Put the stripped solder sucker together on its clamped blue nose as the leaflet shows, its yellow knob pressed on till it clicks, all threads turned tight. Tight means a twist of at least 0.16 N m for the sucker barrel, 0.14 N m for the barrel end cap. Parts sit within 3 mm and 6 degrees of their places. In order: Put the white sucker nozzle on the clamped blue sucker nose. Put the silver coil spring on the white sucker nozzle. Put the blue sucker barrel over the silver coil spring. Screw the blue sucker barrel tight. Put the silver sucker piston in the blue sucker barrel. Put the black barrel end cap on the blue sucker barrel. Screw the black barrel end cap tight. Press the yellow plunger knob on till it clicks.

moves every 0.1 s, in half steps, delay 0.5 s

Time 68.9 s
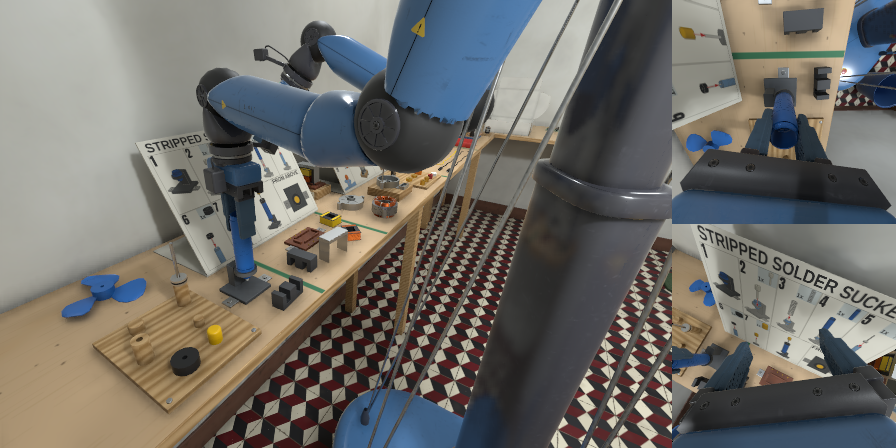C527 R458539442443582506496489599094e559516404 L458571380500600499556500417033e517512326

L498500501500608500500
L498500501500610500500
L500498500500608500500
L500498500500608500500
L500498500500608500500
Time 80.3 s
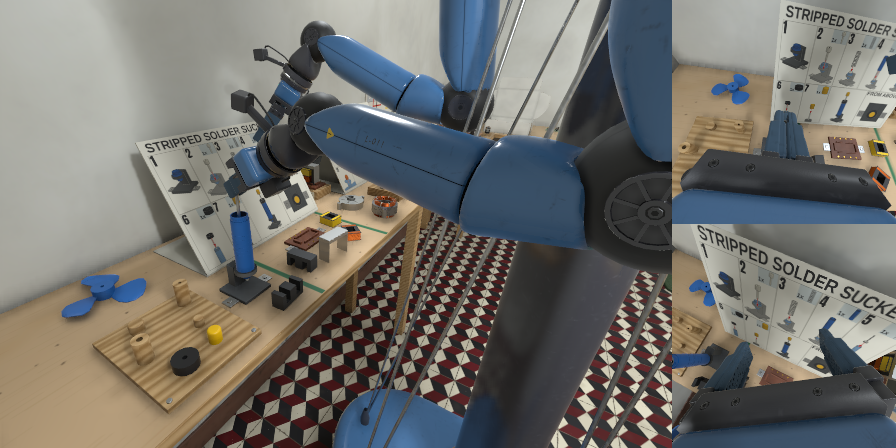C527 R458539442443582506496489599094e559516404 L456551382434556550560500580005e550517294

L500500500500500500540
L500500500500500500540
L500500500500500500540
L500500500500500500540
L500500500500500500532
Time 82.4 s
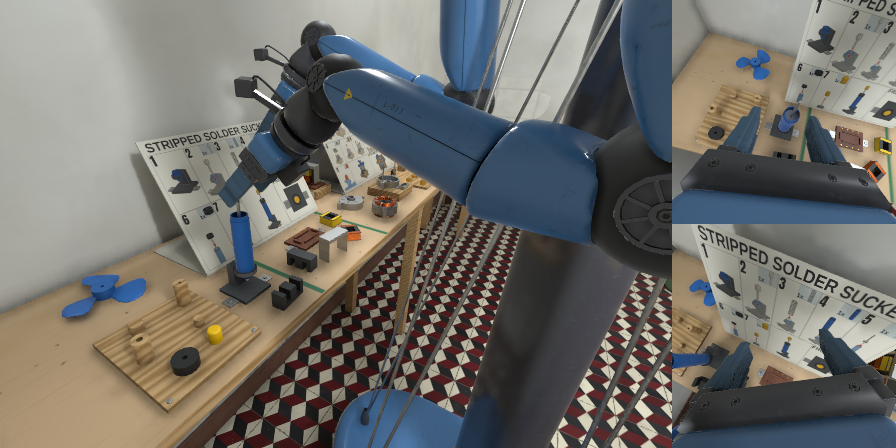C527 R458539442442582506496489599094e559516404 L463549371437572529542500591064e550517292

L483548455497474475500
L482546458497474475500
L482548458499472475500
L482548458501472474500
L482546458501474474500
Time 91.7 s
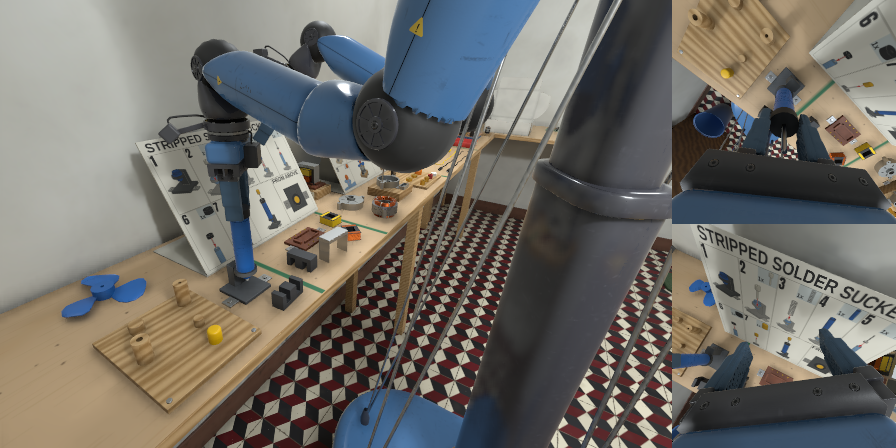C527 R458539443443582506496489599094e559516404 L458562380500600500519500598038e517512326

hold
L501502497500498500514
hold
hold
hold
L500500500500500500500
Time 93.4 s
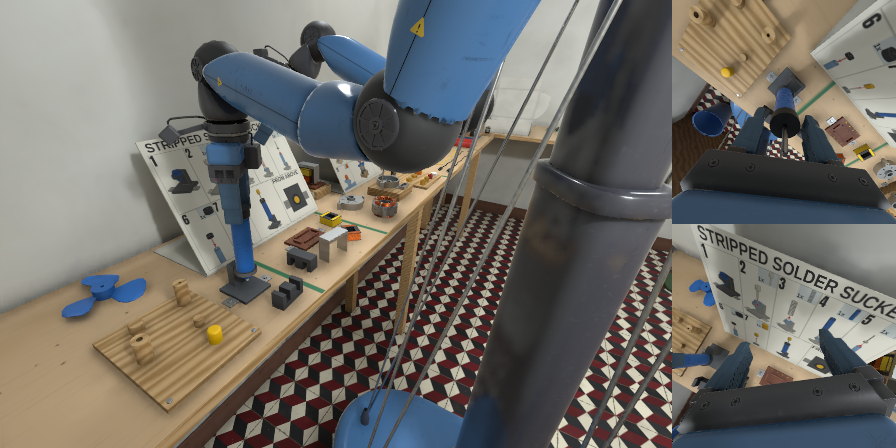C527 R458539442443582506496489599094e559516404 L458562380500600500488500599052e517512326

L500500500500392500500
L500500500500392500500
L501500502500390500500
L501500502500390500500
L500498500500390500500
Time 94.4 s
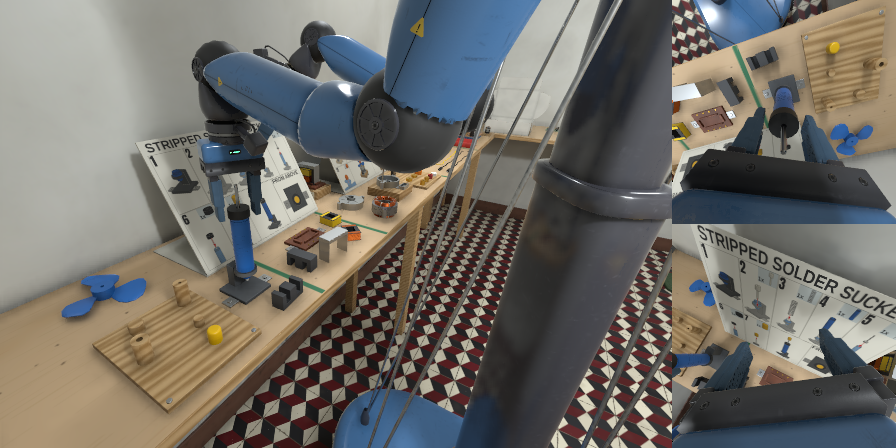C527 R458539442443582506496489599094e559516404 L458562380500600500419500441052e517512326

L500500500501390502500
L502500499501390502500
L502500499502390499500
L500500500502390499500
L500500500500390500500
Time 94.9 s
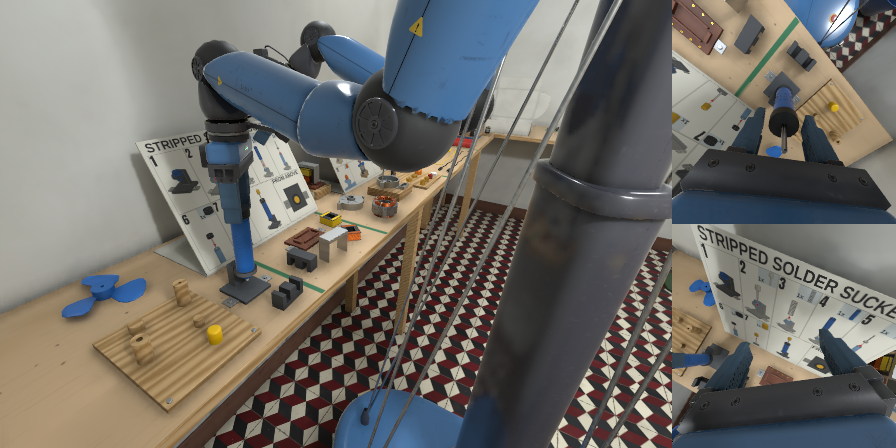C527 R458539442443582506496489599094e559516404 L458562380500600500511500401052e517512326

L500500500500390500500
L500500500500392500500
L500498500500392500500
L500498500500398500500
L500500500500436500500
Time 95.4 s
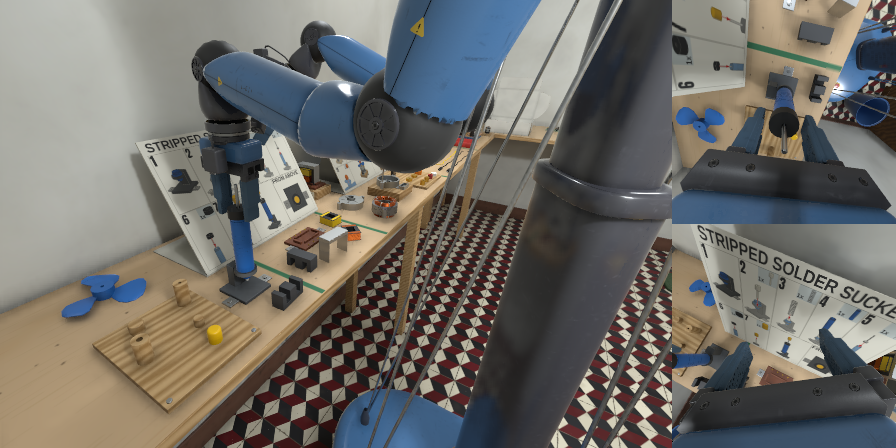C527 R458539442443582506496489599094e559516404 L458562380500600500595500469052e517512326

L500500500500478500500
hold
hold
L500500500500500500477
hold
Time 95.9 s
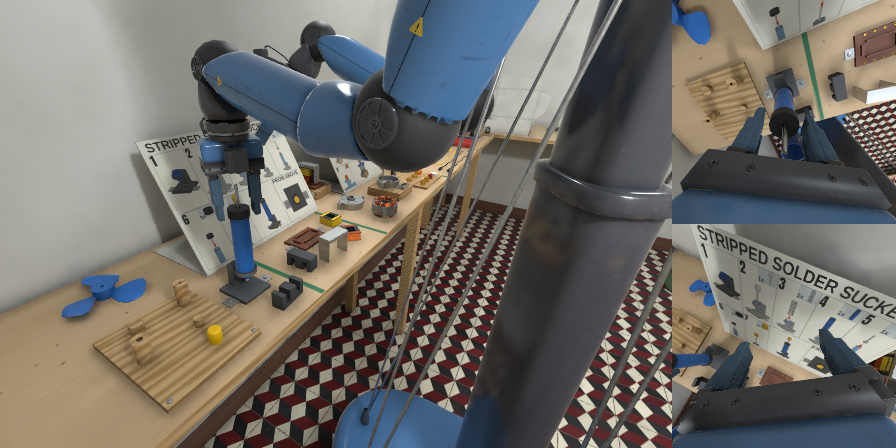C527 R458539442443582506496489599094e559516404 L458562380500600500585500552052e517512326

hold
hold
hold
hold
L500498500500524500500
L500498500500570500500
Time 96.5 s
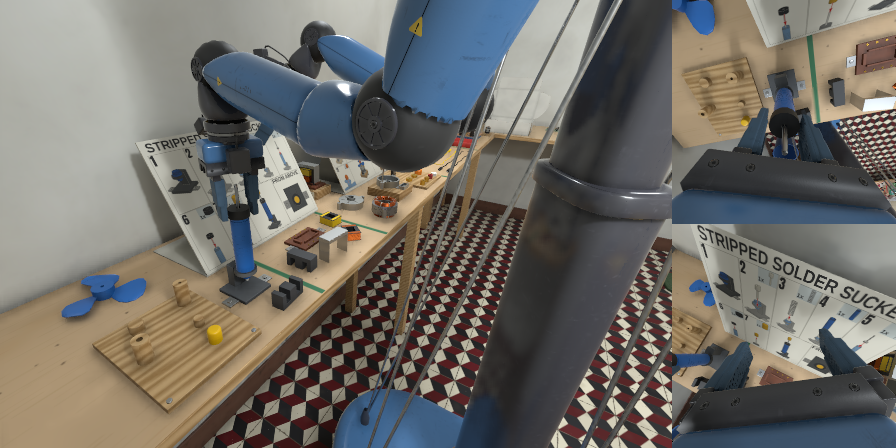C527 R458539442443582506496489599094e559516404 L458562380500600500583500556039e516512326

L500500500500600500500
L500500500500608500500
L500500500500610500500
L500500500500610500500
L500500500500610500500
L500500500500610500500
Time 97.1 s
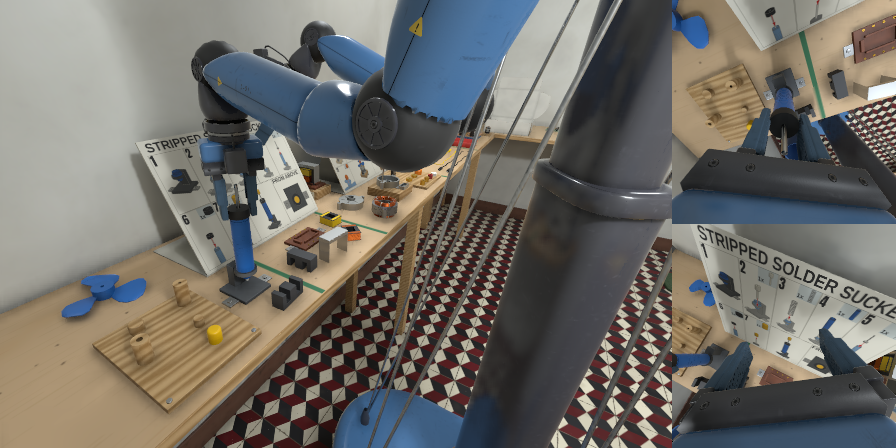C527 R458539442443582506496489599094e559516404 L458562380500600500594500534038e516512326

L500500500500610500500
L500500500500610500500
L500500500500608500500
L500500500500610500500
L500500500500610500500
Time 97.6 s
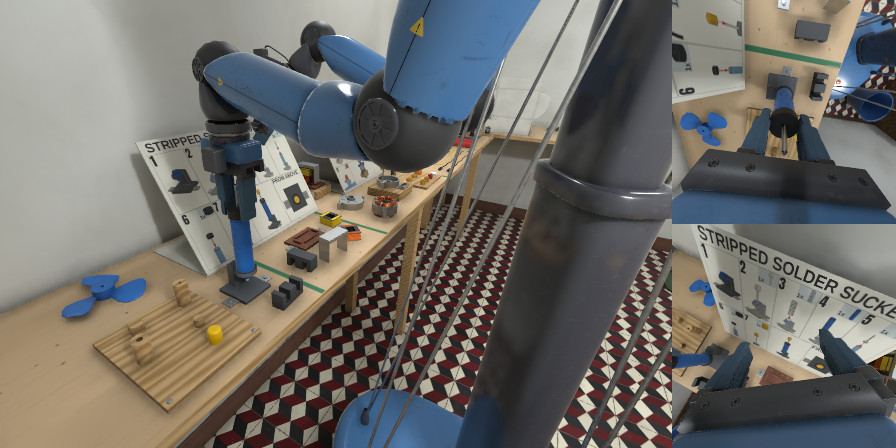C527 R458539442443582506496489599094e559516404 L458562380500600500577500436038e517512326

L500500500500610500500
L500500500500610500500
L500500500500610500500
L500500500500610500500
L500500500500610500500
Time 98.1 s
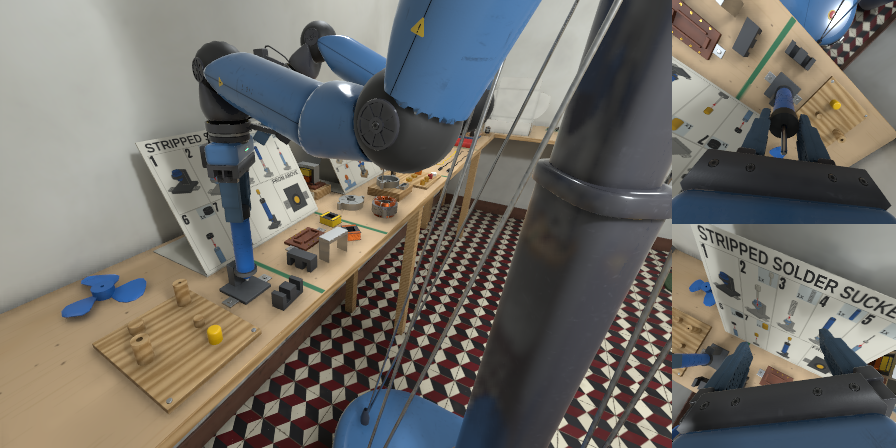C527 R458539442443582506496489599094e559516404 L458563380500600500474500403038e517512326

L500500500500610500500
L500500500500610500500
L500500500500610500500
L500500500500608500500
L500500500500610500500
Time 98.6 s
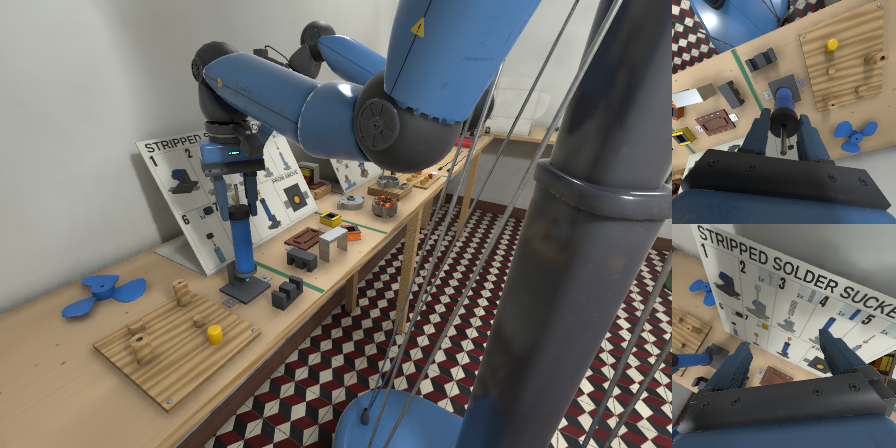C527 R458539442443582506496489599094e559516404 L458563380500600500407500464038e517512326

L500500500500610500500
L500500500500610500500
L500500500500610500500
L500500500500610500500
L500500500500610500500
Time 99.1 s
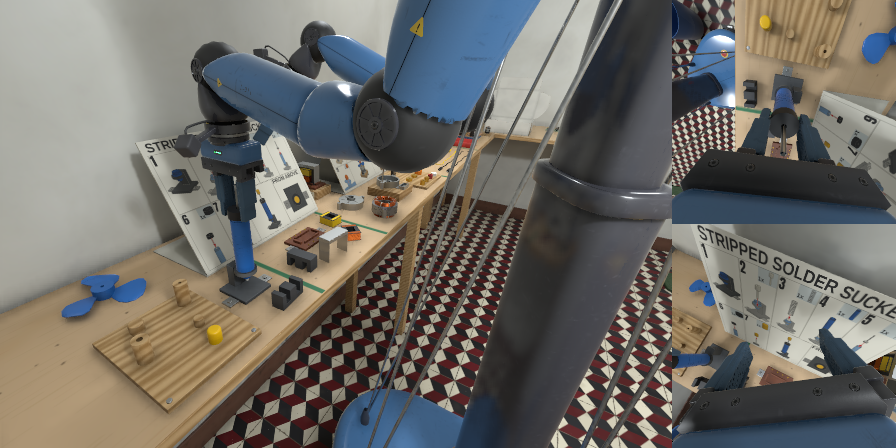C527 R458539442443582506496489599094e559516404 L458563380500600500428500570038e517512326

L500500500500584500500
L500498500500540500500
hold
hold
L500498500500500500514
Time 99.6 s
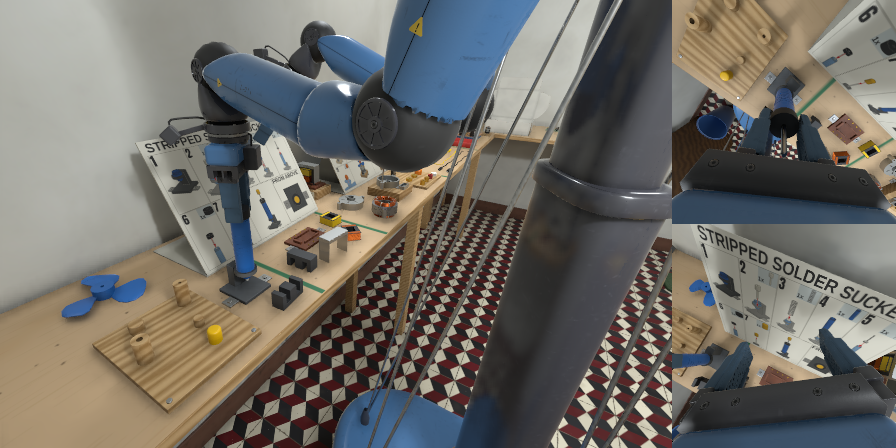C527 R458539442443582506496489599094e559516404 L458563380500600500525500597038e516512326

hold
hold
hold
L502500499500492500500
L502500499500454500500
L500500500500412500500
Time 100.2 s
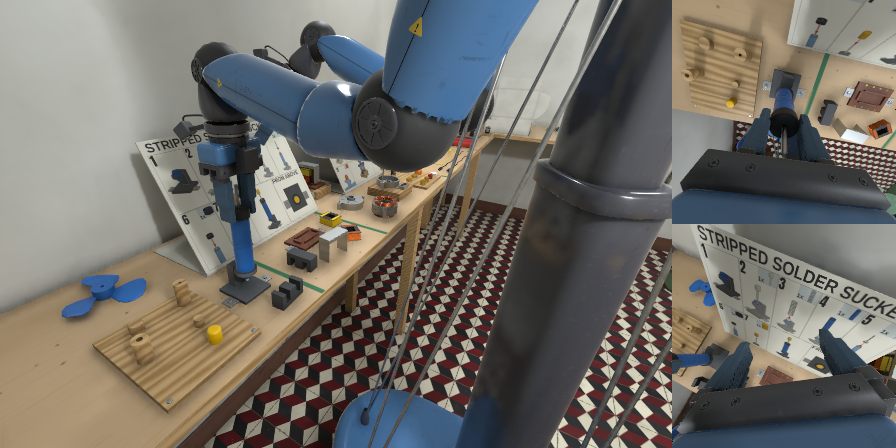C527 R458539442443582506496489599094e559516404 L458563380500600500551500586038e516512326

L500500500500394500500
L500500500500392500500
L500500500500390500500
L500500500500390500500
L500500500500390500500
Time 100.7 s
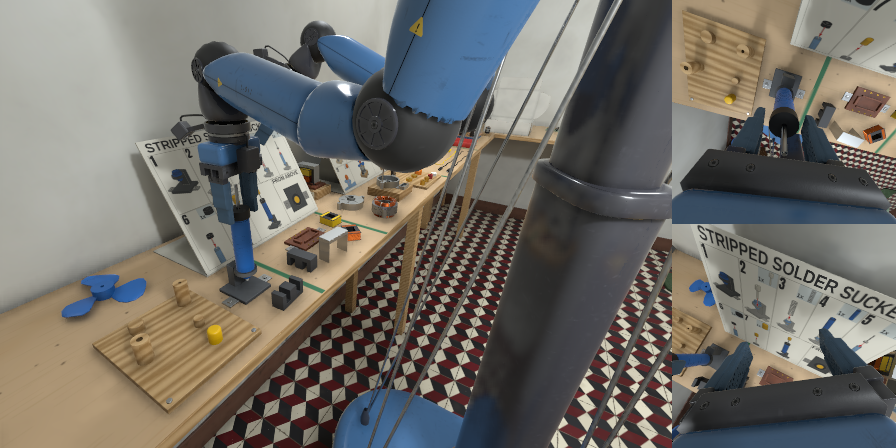C527 R458539442443582506496489599094e559516404 L458563380500600500537500593052e517512326

L500500500500390500500
L502500499500390500500
L502498499500392500500
L500498500500392500500
L500500500500390500500
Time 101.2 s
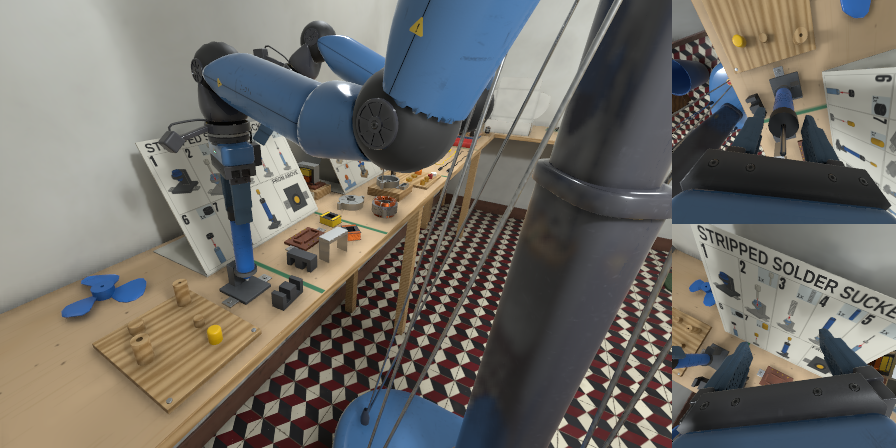C527 R458539442443582506496489599094e559516404 L458563380500600500440500580052e517512326

L500500500500390500500
L500500500500390500500
L500500500500390500500
L500500500500390500500
L500500500502392499500
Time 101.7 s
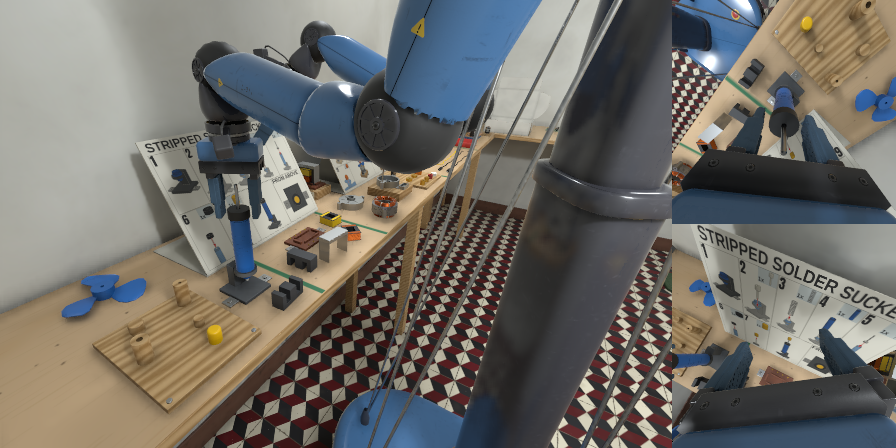C527 R458539442443582506496489599094e559516404 L458563380500600500401500489052e517512326

L500498500502392499500
L501498497500390500500
L500500500500390500500
L500500500500390500500
L500500500500390500500
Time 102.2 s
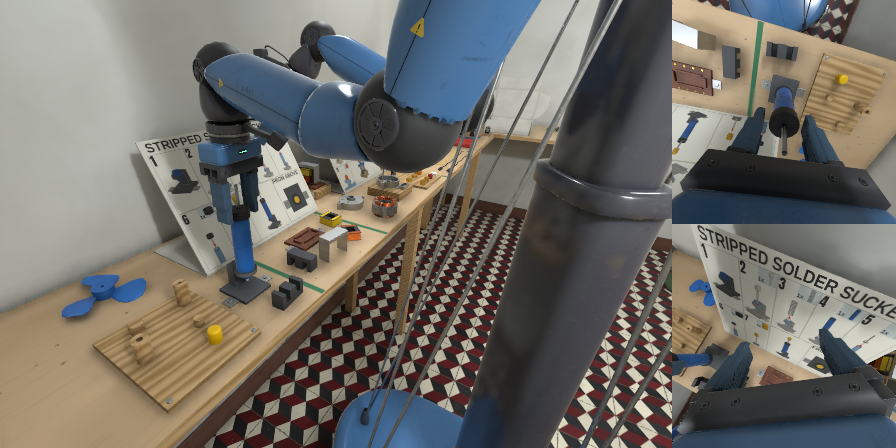C527 R458539442443582506496489599094e559516404 L458563380500600500460500408052e517512326

L500500500500390500500
L500500500500392500500
L500498500500392500500
L500498500500390500500
L500500500501390502500
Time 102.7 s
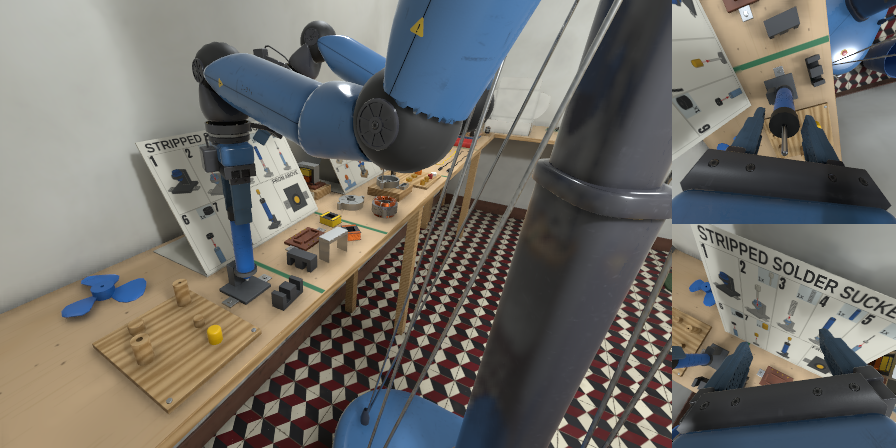C527 R458539442443582506496489599094e559516404 L458563380500600500559500419052e517512326

L500500500501398502500
L502500499500436500500
hold
hold
hold
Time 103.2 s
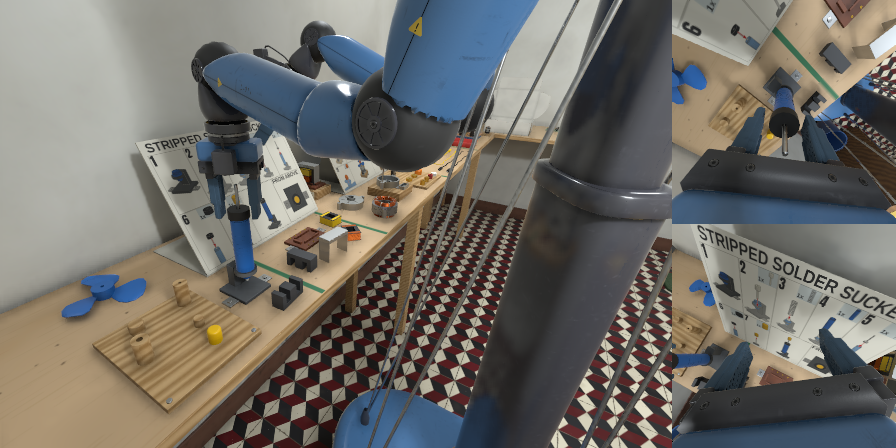C527 R458539442443582506496489599094e559516404 L458563380500600499600500510052e516512326

L500498500500500500477
hold
hold
L500500500
hold
hold
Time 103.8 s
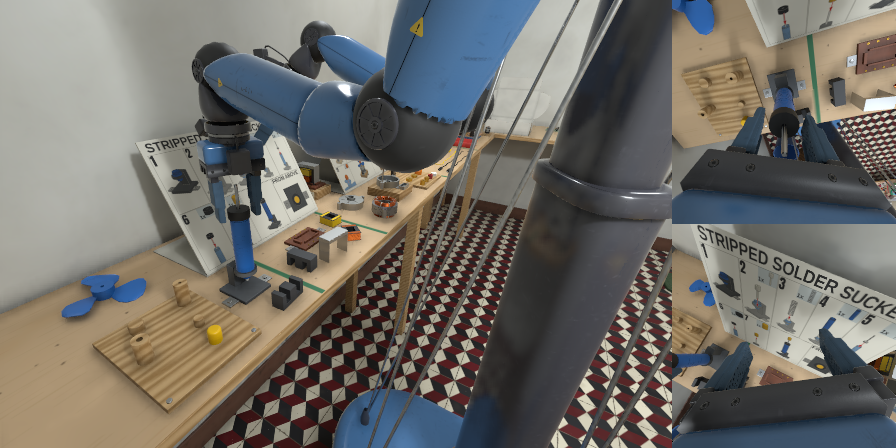C527 R458539442443582506496489599094e559516404 L458563380500600500583500555052e517512326

L500500500500526500500
L500500500500570500500
L500500500500598500500
L500500500500608500500
L500500500500610500500
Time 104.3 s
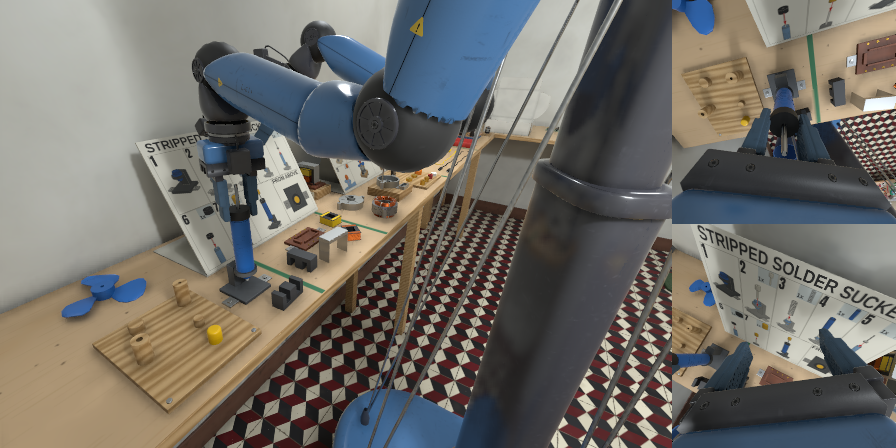C527 R458539442443582506496489599094e559516404 L458563380500600500583500556038e517512326

L500500500500610500500
L500500500500610500500
L500500500500610500500
L500500500500610500500
L500500500500610500500
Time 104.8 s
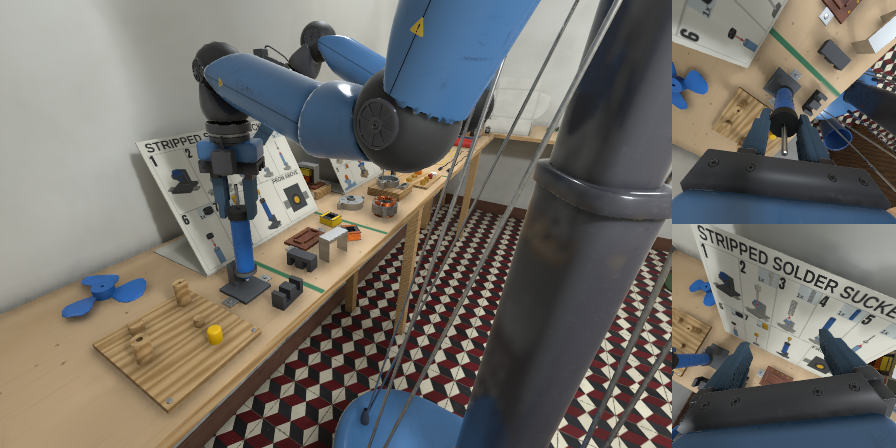C527 R458539442443582506496489599094e559516404 L458563380500600500599500483038e517512326

L500500500500610500500
L500500500500610500500
L500500500500610500500
L500500500500608500500
L500500500500608500500
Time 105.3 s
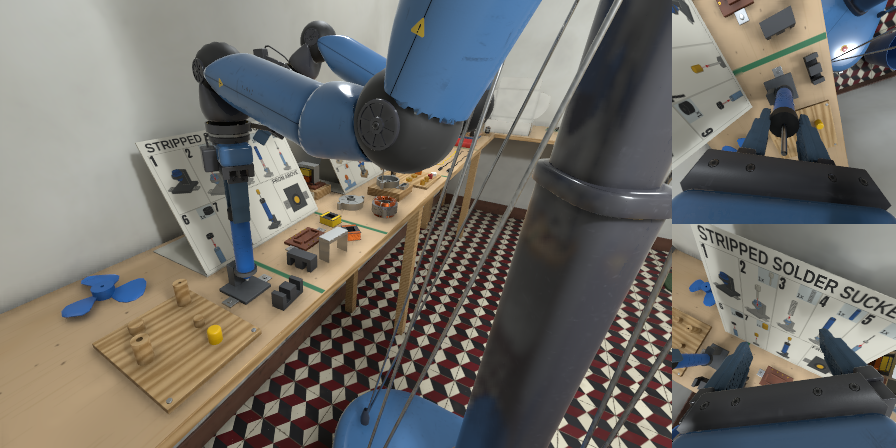C527 R458539442443582506496489599094e559516404 L458563380500600500525500403038e517512326

L500500500500610500500
L500500500500610500500
L500500500500610500500
L500500500500610500500
L500500500500610500500
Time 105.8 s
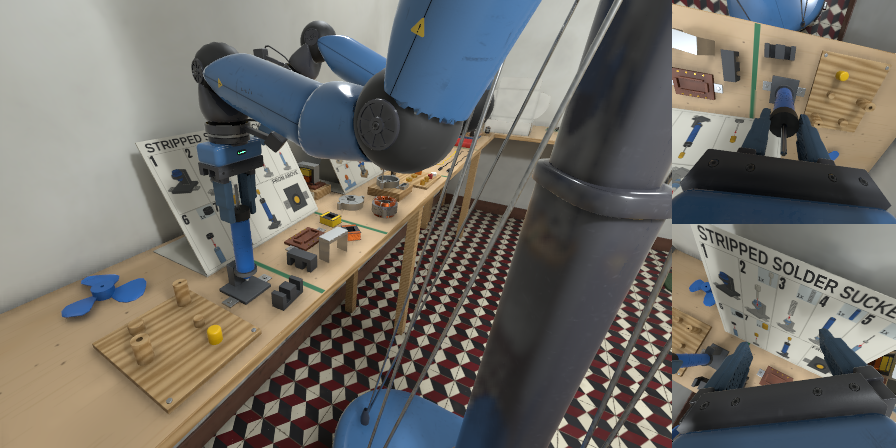C527 R458539442443582506496489599094e559516404 L458563380500600501437500422038e517512326

L500500500501610502500
L500500500501610502500
L500500500500610500500
L500500500500610500500
L500500500500610500500
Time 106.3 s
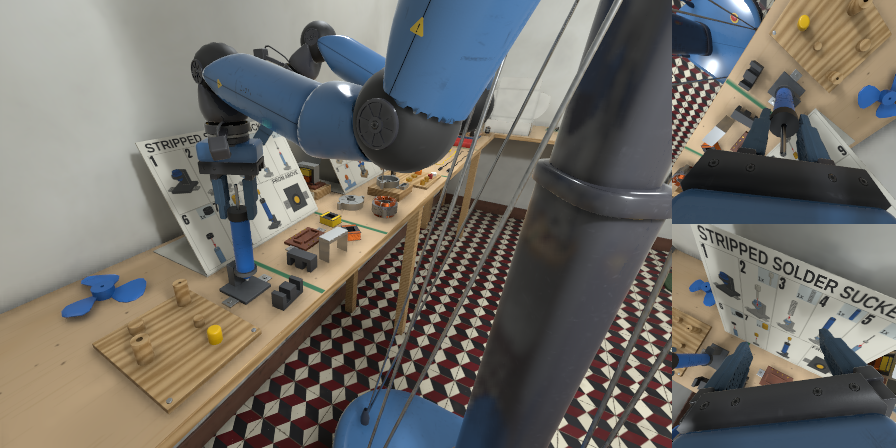C527 R458539442443582506496489599094e559516404 L458563380501600500401500515038e517512326

L500500500501610502500
L500500500501610502500
L500500500500610500500
L500500500500586500500
L500500500500540500500
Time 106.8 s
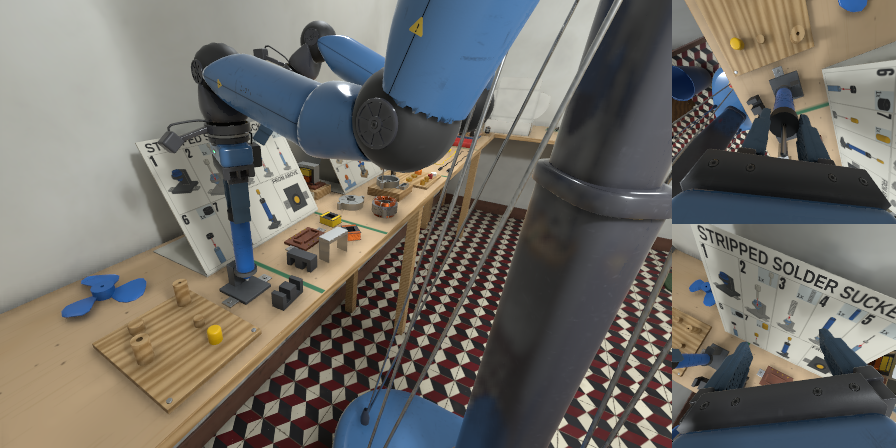C527 R458539442443582506496489599094e559516404 L458563380501600500463500593038e516512326

L500500500500510500500
hold
hold
L500500500500500500514
hold
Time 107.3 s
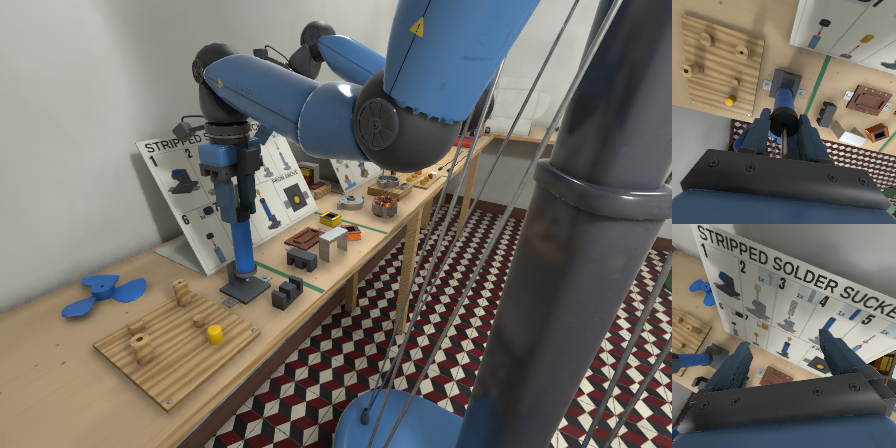C527 R458539442443582506496489599094e559516404 L458563380500600500550500586038e517512326

hold
hold
hold
hold
L500500500500474500500
L500500500500430500500
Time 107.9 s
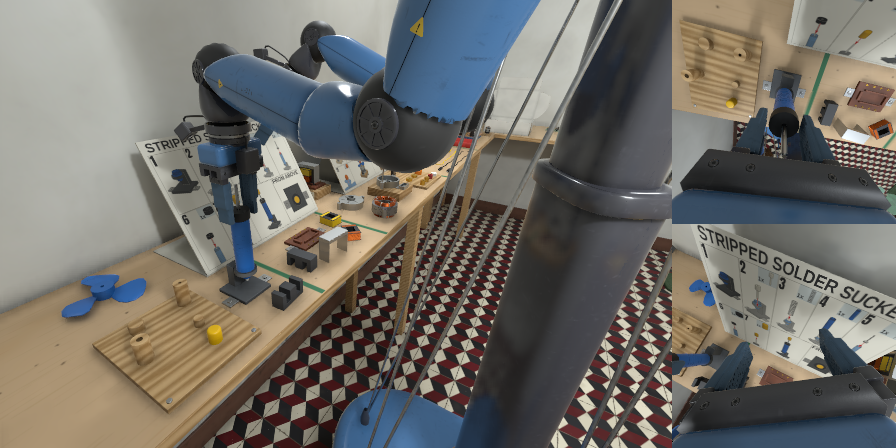C527 R458539442443582506496489599094e559516404 L458563380500600500551500586052e517512326

L500500500500402500500
L500498500500392500500
L500498500500390500500
L500500500500390500500
L500500500500390500500
L500500500500390500500
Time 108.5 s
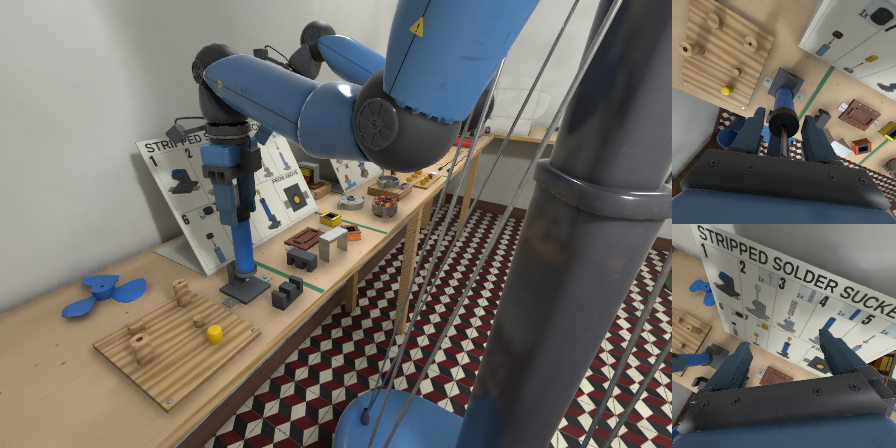C527 R458539442443582506496489599094e559516404 L458563380500600500519500598052e517512326

L500500500500390500500
L502500499500392500500
L502500499500392500500
L500498500500390500500
L500498500500390500500
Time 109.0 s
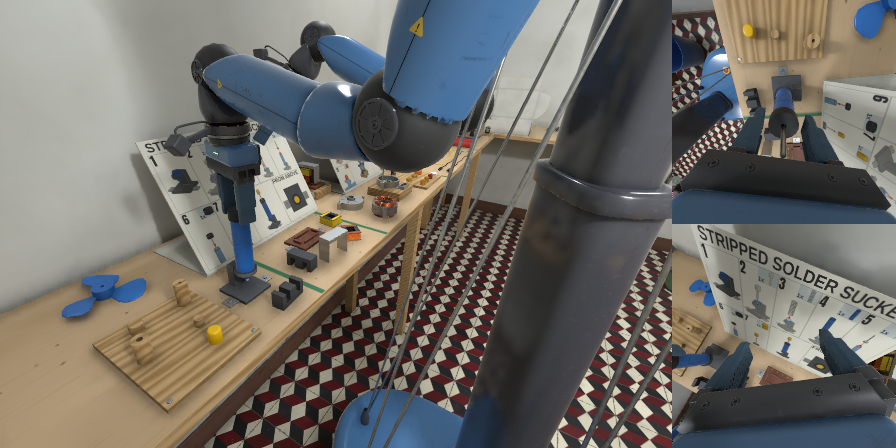C527 R458539442443582506496489599094e559516404 L458563380500600500425500566052e517512326

L500500500500390500500
L500500500500390500500
L500500500500390500500
L500500500500390500500
L500500500500392500500
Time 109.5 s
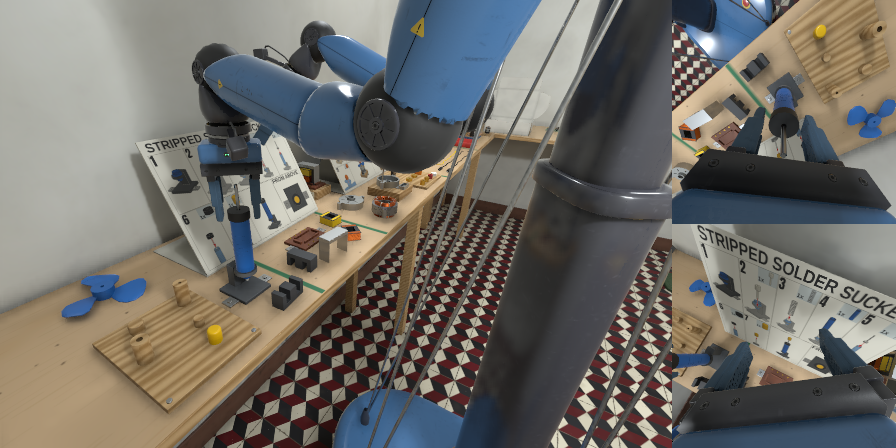C527 R458539442443582506496489599094e559516404 L458563380500600500405500468052e517512326

L500498500500392500500
L500498500500390500500
L500500500500390500500
L500500500500390500500
L500500500501390502500
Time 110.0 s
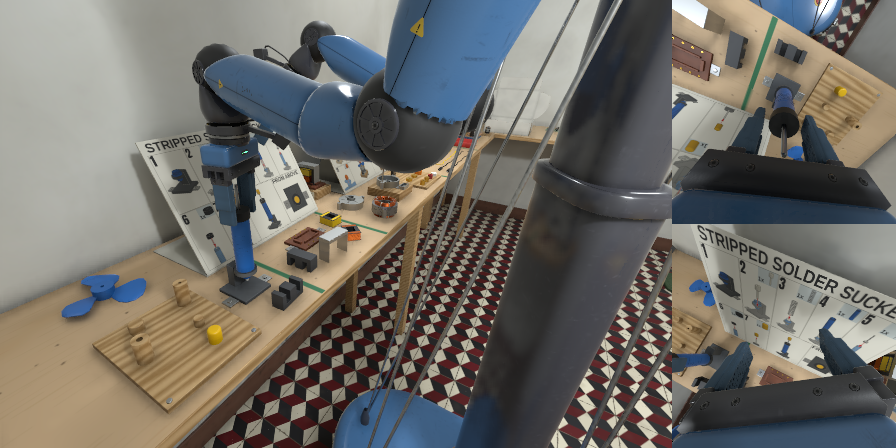C527 R458539442443582506496489599094e559516404 L458563380500600500480500402052e517512326

L502500499501390502500
L502500499500390500500
L500498500500392500500
L500498500500392500500
L500500500500390500500
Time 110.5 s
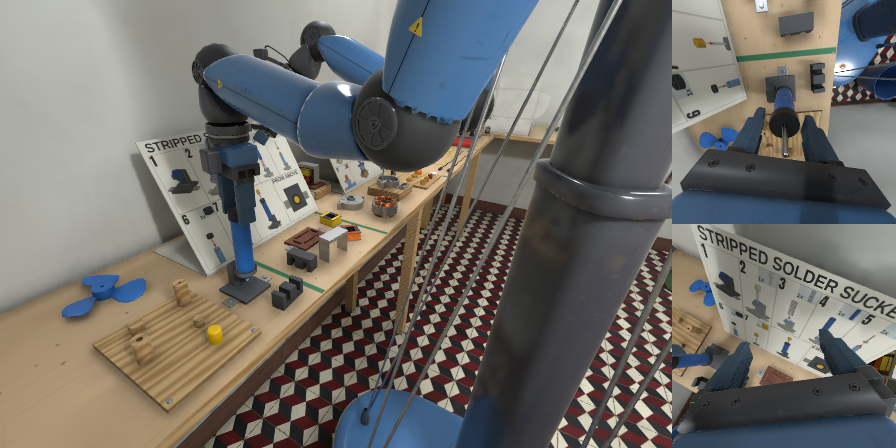C527 R458539442443582506496489599094e559516404 L458563380500600499574500433052e516512326

L500500500500414500500
L500500500501460502500
L500498500501490502500
hold
hold
